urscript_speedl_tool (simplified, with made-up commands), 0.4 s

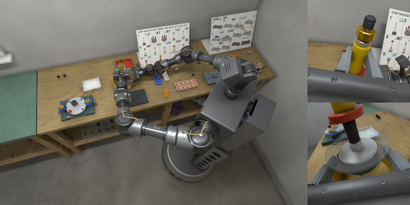R -180 1145 842, -96 21 -19, -20 0 98, 98. L -190 1018 840, -12 21 97, 99 3 11, 28. Base. Camera 1244, 4 88 48, 100 -4 0

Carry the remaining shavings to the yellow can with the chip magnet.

right: speedl(in_tool([0.004, -0.001, 0.020, 0.00, 0.00, 0.00]), a=5)
right: rq_move(28)
left: speedl(in_tool([0.000, 0.000, 0.000, 0.00, 0.00, 0.00]), a=5)
left: rq_move(255)
set_base([0.000, 0.000, 0.000])
